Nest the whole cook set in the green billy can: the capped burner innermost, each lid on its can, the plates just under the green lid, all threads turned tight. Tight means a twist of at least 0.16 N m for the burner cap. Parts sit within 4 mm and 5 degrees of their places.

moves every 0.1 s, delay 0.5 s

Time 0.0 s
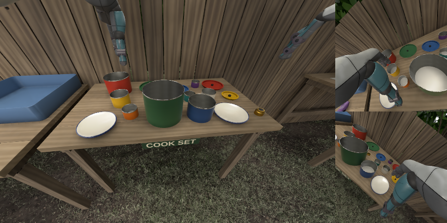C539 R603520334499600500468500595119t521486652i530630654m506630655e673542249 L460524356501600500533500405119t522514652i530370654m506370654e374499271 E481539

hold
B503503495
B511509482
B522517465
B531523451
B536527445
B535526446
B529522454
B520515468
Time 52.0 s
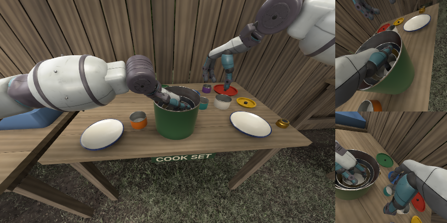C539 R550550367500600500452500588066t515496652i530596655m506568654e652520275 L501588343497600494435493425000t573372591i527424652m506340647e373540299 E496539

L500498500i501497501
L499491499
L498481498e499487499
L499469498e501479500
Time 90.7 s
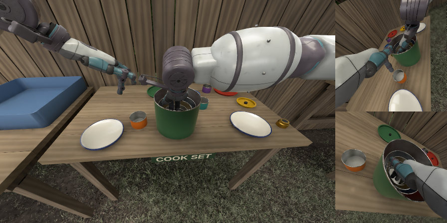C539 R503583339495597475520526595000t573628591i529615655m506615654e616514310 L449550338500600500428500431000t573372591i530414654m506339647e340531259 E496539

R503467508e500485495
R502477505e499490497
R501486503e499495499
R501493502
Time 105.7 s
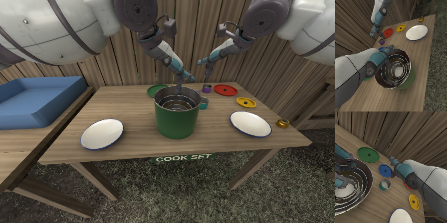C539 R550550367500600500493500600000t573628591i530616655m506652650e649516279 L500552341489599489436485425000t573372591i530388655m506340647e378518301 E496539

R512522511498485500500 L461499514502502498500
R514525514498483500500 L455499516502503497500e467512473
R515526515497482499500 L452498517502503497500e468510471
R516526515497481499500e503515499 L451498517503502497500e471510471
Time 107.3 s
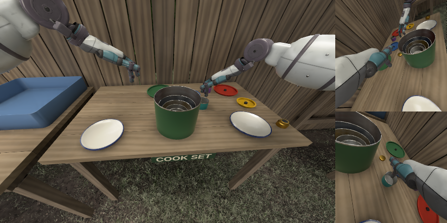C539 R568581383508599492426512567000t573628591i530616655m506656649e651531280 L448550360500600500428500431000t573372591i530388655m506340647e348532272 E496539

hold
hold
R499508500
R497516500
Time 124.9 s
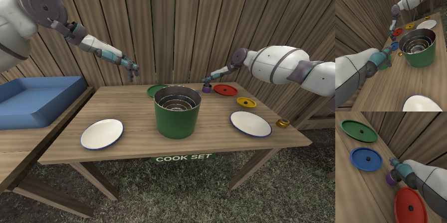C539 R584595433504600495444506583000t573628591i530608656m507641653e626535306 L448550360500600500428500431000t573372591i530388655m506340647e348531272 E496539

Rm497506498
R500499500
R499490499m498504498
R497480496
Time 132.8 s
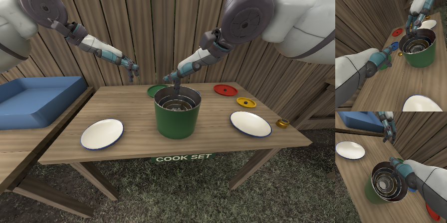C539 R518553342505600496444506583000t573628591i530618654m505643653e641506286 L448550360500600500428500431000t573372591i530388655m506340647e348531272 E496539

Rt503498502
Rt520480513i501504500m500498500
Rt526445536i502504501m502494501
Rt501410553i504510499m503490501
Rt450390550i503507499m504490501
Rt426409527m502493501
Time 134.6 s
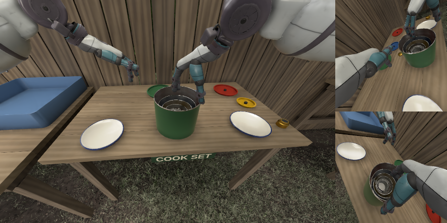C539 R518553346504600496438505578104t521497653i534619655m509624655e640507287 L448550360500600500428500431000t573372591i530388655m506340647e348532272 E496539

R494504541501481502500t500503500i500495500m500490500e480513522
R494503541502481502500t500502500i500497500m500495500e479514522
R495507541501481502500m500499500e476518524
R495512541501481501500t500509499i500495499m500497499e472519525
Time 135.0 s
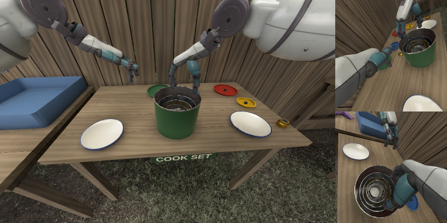C539 R515554363503600498419504559077t522510653i534606655m509610655e635512294 L448550360500600500428500431000t573372591i530388655m506340647e348531272 E496539

R495524539501482501500t500501500i500499500m500498500
R495534536501484501500t500503500i500498500m500497500
R496542531501486501500t500498500i500502500m501500500
R497548526501488501500t500499500i500501500
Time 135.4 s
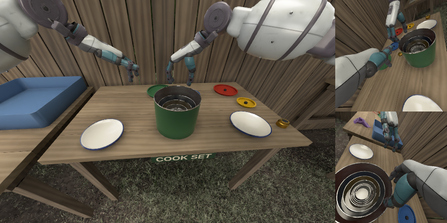C539 R513555381500600500406500533066t522515653i534600655m509601655e625519305 L448550360500600500428500431000t573372591i530388655m506340647e348531272 E496539

R498549519500491501500m500501500e481517511
R498547511500495500500t500499500
R499538505501498500500
R500528501501499500500
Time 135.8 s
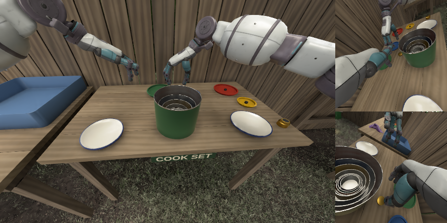C539 R511568396498600500400498509060t521518653i534598654m509599654e613528314 L448549360500600500428500431000t573372591i530388655m506340647e348531271 E496539

R501515501
R500507501
R500504500
R500502500
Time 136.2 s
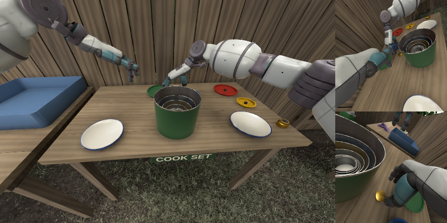C539 R510589402497600499400497499062t521517653i534599654m509599654e607537318 L448550360500600500428500431000t573372591i530388655m506340647e348532272 E496539

hold
R500500500
hold
hold
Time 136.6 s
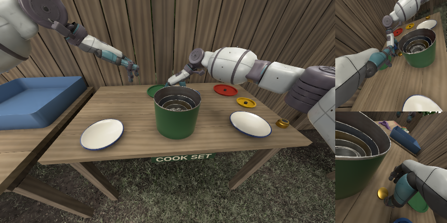C539 R510594403497600500400497499062t521517653i534599654m509599654e606539319 L448550360500600500428500431000t573372591i530388655m506340647e348532272 E496539

R501506497
R502513495e504499499
R502518495500499499500e503496498
R501517496e502499498
R500514498500500500500
R500512499
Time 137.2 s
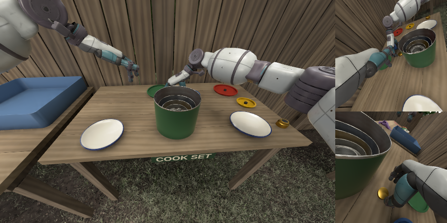C539 R510594403497600500400497499062t521517653i534599654m509599654e607539318 L448550360500600500428500431000t573372591i530388655m506340647e348532272 E496539

R500509500
R500507500
hold
hold
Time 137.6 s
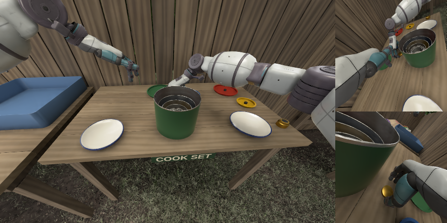C539 R511601401498600500400498498062t521517653i534599654m509599654e608539318 L448550360500600500428500431000t573372591i530388655m506340647e348532272 E496539

hold
Rt500502500i500498500m500498500
Rt500505500i500495500m500495500
hold
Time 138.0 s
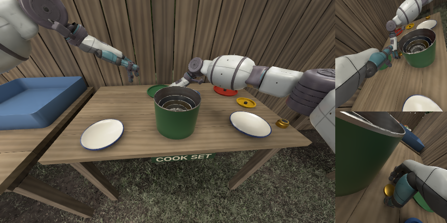C539 R511604401498600500400498499062t521517653i534599654m509599654e608540318 L448550360500600500428500431000t573372591i530388655m506340647e348532272 E496539

Ri500495500m500495500
Rt500505500i500495500m500495500
Ri500495500m500495500
Rt500505500i500495500m500495500
Ri500495500m500495500
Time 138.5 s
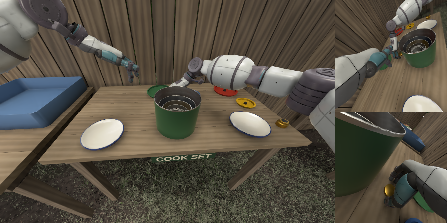C539 R511604401499600500400499499058t521518653i534596654m509596654e607540318 L448550360500600500428500431000t573372591i530388655m506340647e348532272 E496539

Rt500506500i500495500m500495500
Ri500495500m500495500
Rt500507500i500495500m500495500
Rt500507500i500495500m500495500
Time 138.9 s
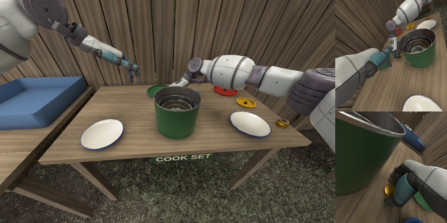C539 R511604401499600500400499499051t521518653i534590654m509590654e607540318 L448550360500600500428500431000t573372591i530388655m506340647e348532272 E496539

Rt500507500i500495500m500495500
Rt500504500i500499500m500499500
Rt501513498i499497499m500497498
Rt501522496i499493498m500493497
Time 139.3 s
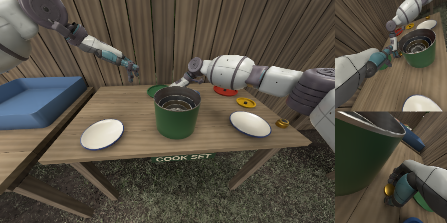C539 R511604401499600500400499499044t521519653i534584655m509584654e607540318 L448550360500600500428500431000t573372591i530388655m506340647e348532272 E496539

Rt502528494i498490497m500490496
hold
Rt502527495i498488497m499488496
hold
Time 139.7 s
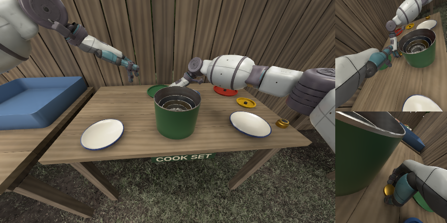C539 R511604401499600500400499499041t521520654i534581655m509581655e608540318 L448550360500600500428500431000t573372591i530388655m506340647e348532272 E496539

hold
R502495499
R507486497500501501500
R522481493500502501500
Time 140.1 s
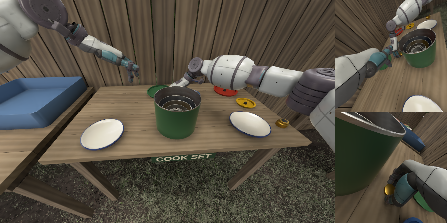C539 R511604401499600500400499499038t521523653i533580655m509581654e607540318 L448550360500600500428500431000t573372591i530388655m506340647e348532272 E496539

R537483487500504501500
R548488484500505501500
R552494482499505501500
R553497482499505500500
R552496483500505500500e538499468
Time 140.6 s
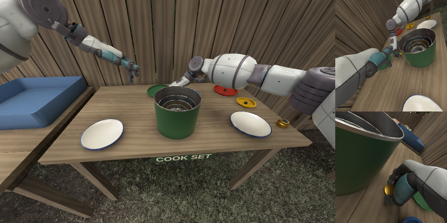C539 R513600399498600500400498499037t522523653i534581655m508581655e612537315 L448550360500600500428500431000t573372591i530388655m506340647e348532271 E496539

R551495483500505500500e535502468
R552496482499505500500
R552497482499504500500
R552497482499504500500
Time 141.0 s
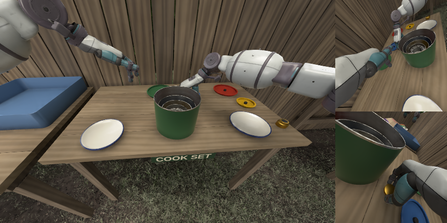C539 R534596393497600500400497507037t522523653i534581655m508581655e630535303 L448550360500600500428500431000t573372591i530388655m506340647e347532272 E496539

R552497482499505500500
R552496483499505500500e525503464
R552496483500505500500
R552496483500505499500
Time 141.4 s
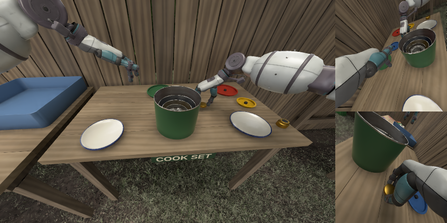C539 R556594385497600501401497514037t522523653i534581655m508581655e645535287 L448550360500600500428500431000t573372591i530388655m506340647e348532272 E496539

R552495483499505499500
R552496482499505500500t501526494i499487496
R552497483499505500500
R552497483499505500500 L500500500
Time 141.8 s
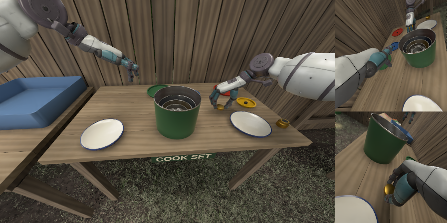C539 R579592377497600501402497521037t522523653i534581655m508581655e656535271 L448550360500600500428500431000t573372591i530388655m506340647e348531272 E496539

R552497483500505500500
R552497483500505499500
R552496483500505499500
R551496483499505500500
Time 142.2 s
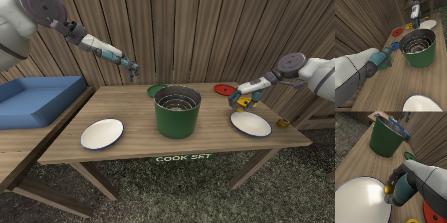C539 R602590369497600501404497529037t521523653i534580655m508581655e664535256 L448549360500600500428500431000t573372591i530388655m506340647e348531272 E496539

R549497484499505500500
R544497485499504499500
R532498489500503499500
R519498494500502500500
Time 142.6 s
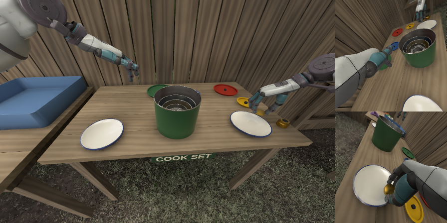C539 R625589362497600502407497536037t521523653i535580655m508581655e668536243 L447549360500600500428500431000t573372591i530388655m506340647e348531272 E496539

R510499497
R505500499
R503500499500501499500
hold
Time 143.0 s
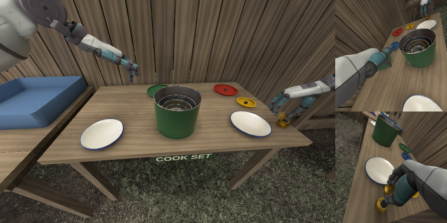C539 R645588355497600501409497542037t521523653i535580655m508581655e670537235 L447549360500600500428500431000t573372591i530388655m506340647e348531272 E496539

hold
hold
hold
hold
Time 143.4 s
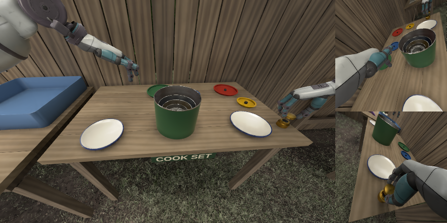C539 R649587353497600501410497543037t521523653i535580655m508581655e670537233 L447549360500600500428500431000t573372591i530388655m506340647e348531271 E496539

R500501500500496500500
R500501500500492500500
R500502501500489500500
R500504500499485500500
R500504500499483500500e495501520 Le501500500
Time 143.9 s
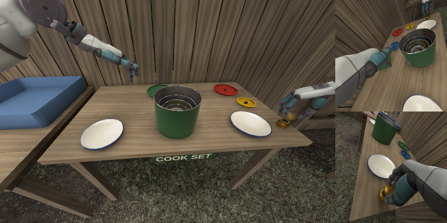C539 R650587353498600501410497544037t521523653i535580655m508581655e671537233 L447549360500600500428500431000t573372591i530388655m506340647e348531272 E496539

R500504500500482500500
R500505500500481500500
R500503500500481500500
R500503501499481499500t503526495i497487496
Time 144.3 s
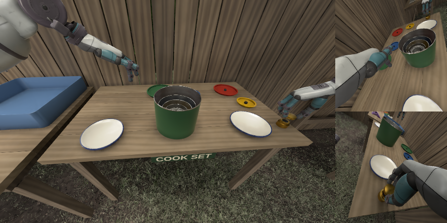C539 R650588353497600501405497532037t521523653i535580655m508581655e669536239 L447549360500600500428500431000t573372591i530388655m506340647e348531272 E496539

R500503501499482499500
R500503500499482500500
R500504500499481500500
R500504500500481499500
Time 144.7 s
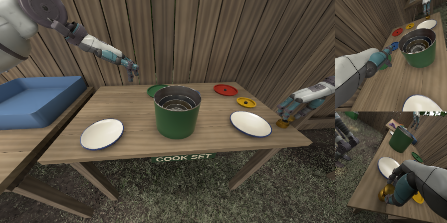C539 R649590353497600501400497504037t521523653i535580655m508581655e667536247 L447550360500600500428500431000t573372591i530388655m506340647e348532272 E496539

R499504500500482499500e493493517
R500504500499485499500e493492513
R500505500499489500500e494494512
R500508500500494500500
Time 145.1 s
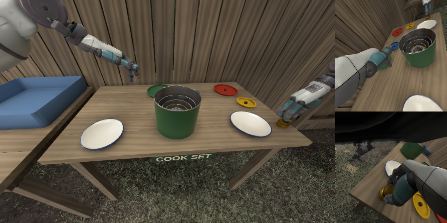C539 R650592353497600499403497477037t521523653i534580655m508581654e664536256 L447550360500600500428500431000t573372591i530388655m506340647e348532272 E496539

R500509500500497499500
R501509500
R501510500500501500500
R501510500500510500500
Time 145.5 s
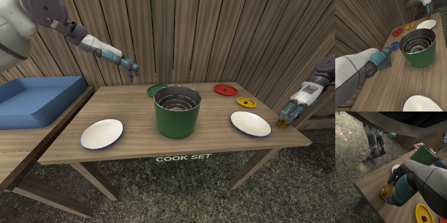C539 R649593353497600499412497453037t521523653i534580655m508581654e661533262 L447550360500600500428500431000t573372591i530388655m506340647e348531272 E496539

R501508501499520500500
R501507501499530501500
R501507501500537501500
R500504501501539501500
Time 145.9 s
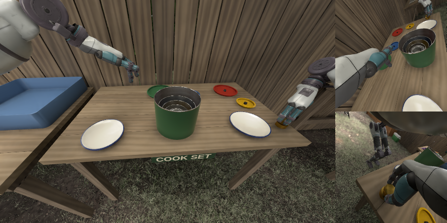C539 R650597354498600499414498450037t521523653i534580655m508581655e661534263 L448551361500600500428500431000t573372591i530388655m506340647e348532272 E496539

R501504501501540501500
R501504501501540501500
R501504501501540500500
R502504501501540500500
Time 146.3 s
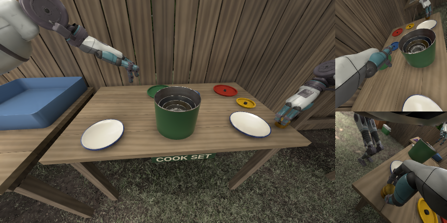C539 R649598354498600499402498481037t521523654i534580654m508580654e665535253 L447551360500600500428500431000t573372591i530388655m506340647e348532272 E496539

R502504501501540500500
R502504501501539500500
R502504500501538500500
R502504500501536500500
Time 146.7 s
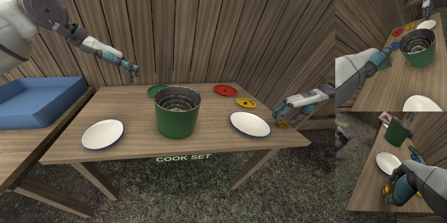C539 R649598355498600500407498538037t521523654i534579654m508580654e670537236 L447551361500600500428500431000t573372591i530388655m506340647e348532272 E496539

R502504500501535500500
R502504500501535500500
R502504499501535500500
R501504499500535500500
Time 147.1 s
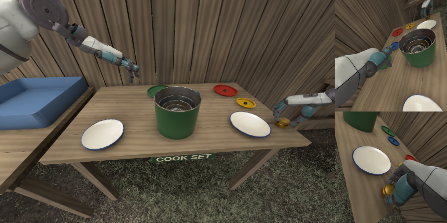C539 R650598355499600501443499582037t521523654i534579654m508580654e672541221 L447551361500600500428500431000t573372591i530388655m506340647e348532272 E496539

R501504499500536500500
R502504499500537499500
R502504499500538499500
R502504499499539500500
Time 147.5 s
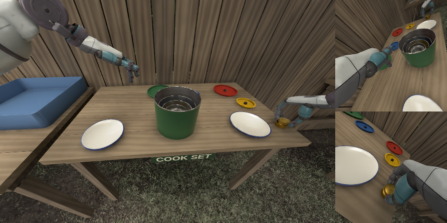C539 R651598356500600502492498600037t521523654i534579654m508580654e673542215 L447551361500600500428500431000t573372591i530388655m506340647e348532272 E496539

R502504499499540500500
R501504498499540499500e495493536
R501504498499540499500e494495539 Le501503501
R501504498499538499500e492495540
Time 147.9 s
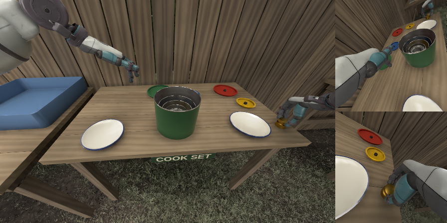C539 R652598355501600503544497590037t521523654i534579654m508580654e672542219 L447551361500600500428500431000t573372591i530388655m506340647e348532272 E496539

R501504499499534499500e491494536
R501504499499527499500e491496530
R500504499499515499500
R500504499t504527494m500490497
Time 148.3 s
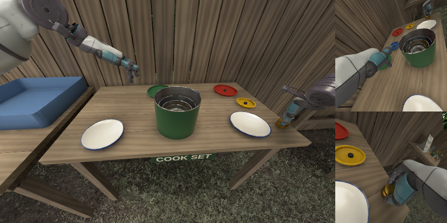C539 R652597354502600502586497551037t521523654i534579654m508580654e671538233 L448550360500600500428500431000t573372591i530388655m506340647e348532272 E496539

hold
hold
R501499500
R501495500499499501500
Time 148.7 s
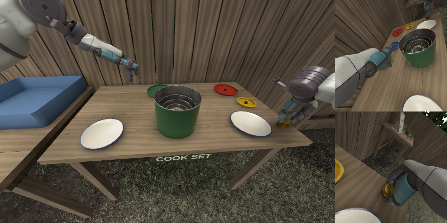C539 R652597354503600501600497509037t521523654i534579654m508580654e668536244 L448550360500600500428500431000t573372591i530388655m506340647e348531272 E496539

R500495500500491501500
R499497501500481500500
R499498501500471500500
R499499501501464501500
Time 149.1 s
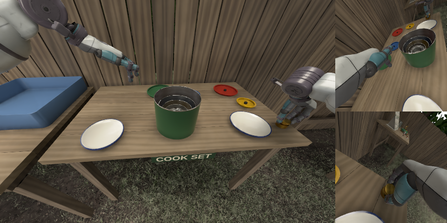C539 R652597354503600501600497507037t521523653i534580655m508580654e668536245 L447550360500600500428500431000t573372591i530388655m506340647e348532272 E496539

R499499501501461501500
R499499501501461501500
R499499501501461501500
R499499500501461501500
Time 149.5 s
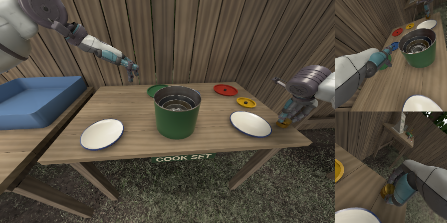C539 R652596354503600500596497527037t522523653i534580655m508580655e670537238 L447550360500600500428500431000t573372591i530388655m506340647e348532271 E496539

R499499500502461501500
R499499501502462502500
R499499501501464502500e501500490
R499499501501466501500
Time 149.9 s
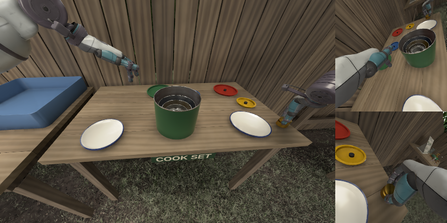C539 R652596355503600500567498575037t522523653i534580655m508580655e672540223 L447550360500600500428500431000t573372591i530388655m506340647e348532272 E496539

R499499501501466501500
R499499500500466501500
R499498500500466501500
R498499500500465501500
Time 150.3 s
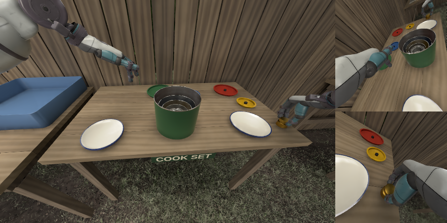C539 R651596355501600502515498599037t522523653i534580655m508580655e672542215 L447550360500600500428500431000t573372591i530388655m506340647e348531272 E496539

R498499500500463501500
R499498500499462501500
R499498500499461501500e495492538
R498499500499461501500
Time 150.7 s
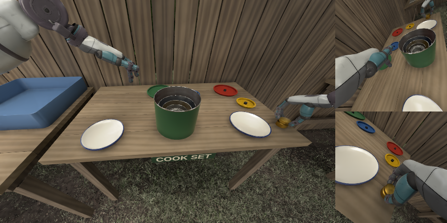C539 R651597355501600502465498594037t522523653i534580655m508580655e672541218 L447550360500600500428500431000t573372591i530388655m506340647e348532272 E496539

R499499499499461501500e491494543 Le501501501
R499498499499461500500
R499500498499460500500
R499498500499460500500t502526495i497486496e485495544 Le500500499
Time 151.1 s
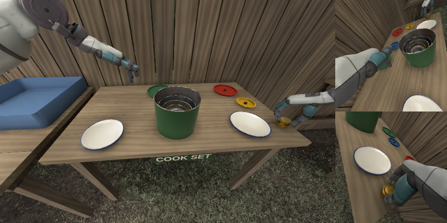C539 R650596355499600502421498561037t522523653i534580655m508580655e671538231 L447550360500600500428500431000t573372591i530388655m506340647e348532272 E496539

R500499499498462499500
R500501499498467499500
R500501499499474499500
R499505500499486500500
